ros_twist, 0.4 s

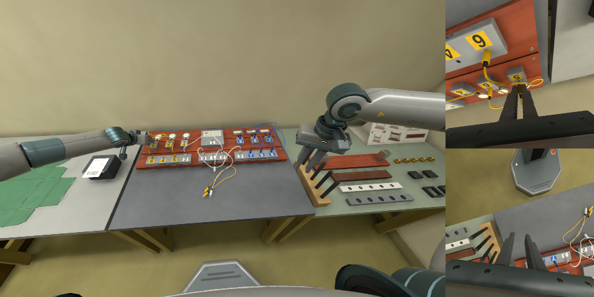R 433 -321 242, 0 0 -100, 42 91 0, 26. L 785 358 92, 68 -11 -72, 18 98 1, 11. Base. Camera 135 -6 681, 68 -5 -73, -8 -100 0

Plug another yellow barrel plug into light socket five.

right_twist: {linear: {x: 0.000, y: 0.000, z: 0.000}, angular: {x: 0.00, y: 0.00, z: 0.00}}
right_gripper: {position: 0.026}
left_twist: {linear: {x: 0.000, y: -0.002, z: -0.013}, angular: {x: 0.02, y: -0.02, z: 0.00}}
left_gripper: {position: 0.000}
cmd_vel: {linear: {x: 0.000, y: 0.000}, angular: {z: 0.000}}
